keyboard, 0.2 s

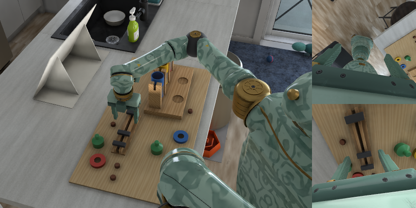R -110 963 871, 1 100 1, 97 0 -26, 70. L 47 686 306, 0 100 0, -40 0 92, 110. Base. Camera 1983, 0 71 70, 100 0 0

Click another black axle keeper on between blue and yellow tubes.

R> a7 f16 s15
